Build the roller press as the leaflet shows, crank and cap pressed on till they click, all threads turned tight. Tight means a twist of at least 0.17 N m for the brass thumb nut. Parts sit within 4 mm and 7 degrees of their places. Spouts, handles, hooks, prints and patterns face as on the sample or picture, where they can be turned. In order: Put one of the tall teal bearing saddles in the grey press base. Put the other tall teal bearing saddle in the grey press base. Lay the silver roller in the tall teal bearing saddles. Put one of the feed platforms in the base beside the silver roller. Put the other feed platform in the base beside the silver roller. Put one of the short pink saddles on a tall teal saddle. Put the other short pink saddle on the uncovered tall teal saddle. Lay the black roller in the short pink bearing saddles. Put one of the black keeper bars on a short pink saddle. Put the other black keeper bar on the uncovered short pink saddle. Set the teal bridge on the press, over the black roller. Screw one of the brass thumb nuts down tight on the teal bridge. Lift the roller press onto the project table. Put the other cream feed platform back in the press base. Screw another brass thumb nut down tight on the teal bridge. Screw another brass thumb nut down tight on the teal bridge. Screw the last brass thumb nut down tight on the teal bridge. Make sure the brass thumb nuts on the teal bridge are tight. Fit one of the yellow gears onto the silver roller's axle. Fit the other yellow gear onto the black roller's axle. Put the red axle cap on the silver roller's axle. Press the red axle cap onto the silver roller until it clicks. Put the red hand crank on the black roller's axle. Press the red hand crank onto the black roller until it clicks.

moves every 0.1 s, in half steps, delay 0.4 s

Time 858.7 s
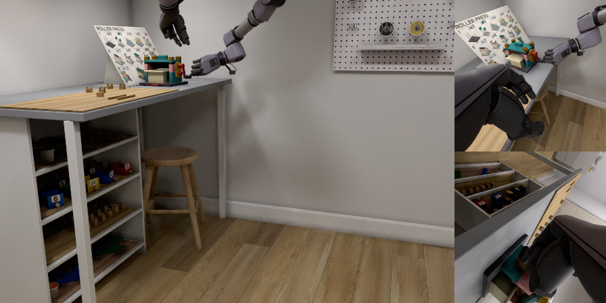C514 R457532762414525544461525411000t521544580i520547624m505543575r489540566l473537560e545452721 L459497671539591516544497410041t516481625i523425625m505426625r489460566l473463559e496421582

R496504494
R497502496
R499502497
hold
hold
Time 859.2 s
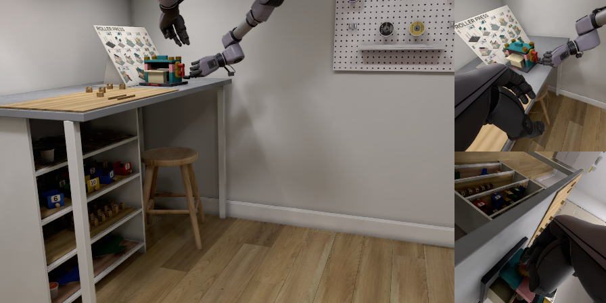C514 R456534759414525544462525411000t521544580i520547624m505543575r489540566l473537560e543452721 L459497671539591516544497410041t516481625i523425625m505426625r489460566l473463559e496421582

hold
R501498503
R503496504
R512488499
R521478495
R525476490
R523476489
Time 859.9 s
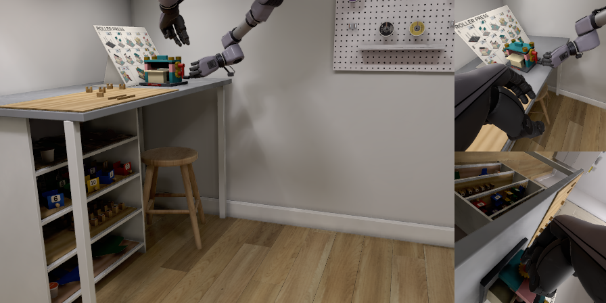C514 R456534759414525544462525411000t521544580i520547624m505543575r489540566l473537560e543451721 L459497671539591516544497410041t516481625i523425625m505426625r489460566l473463559e496421582

R518480491
R513482491
R510488494
R508494497
R504496500
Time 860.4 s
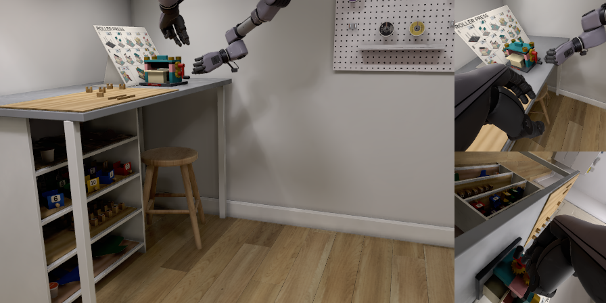C514 R461529758414525544462525411000t521544580i520547624m505543575r489540566l473537560e550453713 L459497671539591516544497410041t516481625i523425625m505426625r489460566l473463559e496421582

hold
hold
hold
R506490496503500504500
R515478492505500509500
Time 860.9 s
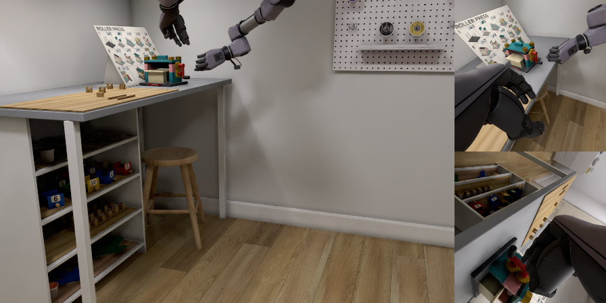C514 R463526756414525544462525411000t521544580i520547624m505543575r489540566l473537560e553453709 L459497671539591516544497410041t516481625i523425625m505426625r489460566l473463559e496421582

R527466486505500512500
R530454484506500514500
R531454482508500515500
R529458486508500515500
R525464490507500512500
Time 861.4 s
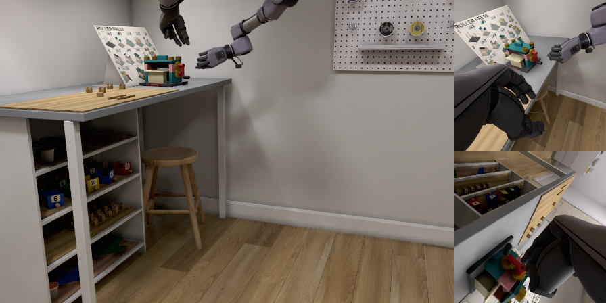C514 R466523755413521545461525412000t521544580i520547624m505543575r489540566l473537560e556453707 L459497671539591516544497410041t516481625i523425625m505426625r489460566l473463559e496421582

R518472491505500509500
R512480493503500508500
R509488495502500505500
hold
hold
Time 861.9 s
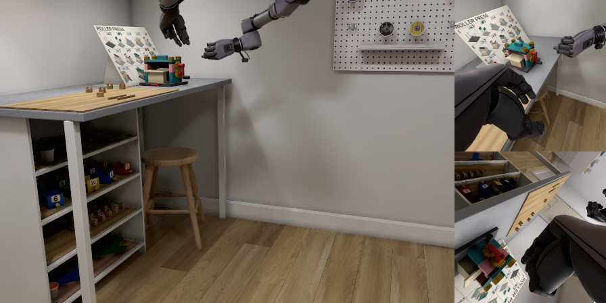C514 R473511752411507546457526413000t521544580i520547624m505543575r489540566l473537560e567452699 L459497671539591516544497410041t516481625i523425625m505426625r489460566l473463559e496421582

hold
R500500500
Ri500501500
Rt500501508i501509503m500500504
Rt498492529i502524505m500505522
Rt496468542i504544503m500529543
Rt495449533i505549498m500554543
Rt497456514m500551525
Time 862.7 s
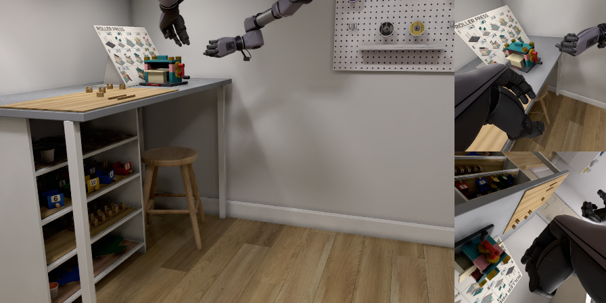C514 R475509751411504546457525414000t521544580i520546624m505543575r489540566l473537560e570451698 L459497671539591516544497410041t516481625i523425625m505426625r489460566l473463559e496421582

Rt498473500i502520496m500535506
hold
hold
hold
Rt500499500m500501500
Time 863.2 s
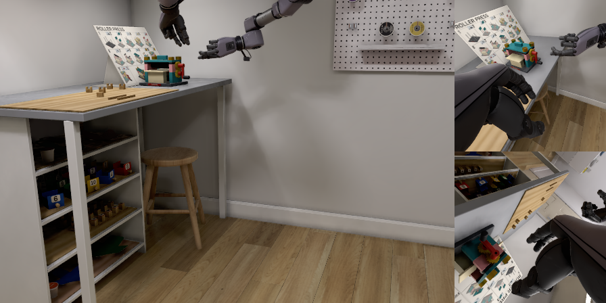C514 R475509751411504546457525414081t516498625i525598627m505591626r489540566l473537560e570451698 L459497671539591516544497410041t516481625i523425625m505426625r489460566l473463559e496421582

hold
hold
hold
hold
hold
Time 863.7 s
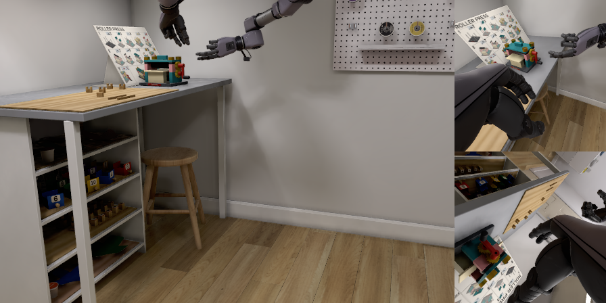C514 R475509751411504546457525414096t515488623i526606624m505606625r489540566l473537560e570451698 L459497671539591516544497410041t516481625i523425625m505426625r489460566l473463559e496421582

hold
hold
hold
hold
hold
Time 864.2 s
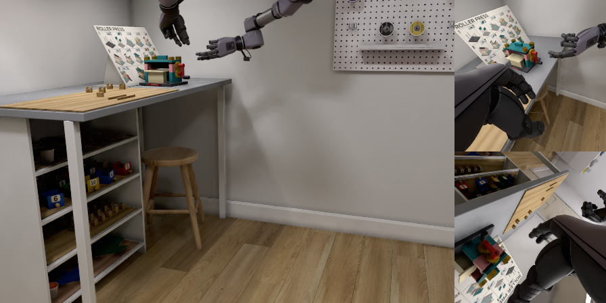C514 R475509751411504546457525414096t515488623i526606624m505606626r489540566l473537560e570451698 L459497671539591516544497410041t516481625i523425625m505426625r489460566l473463559e496421582

done
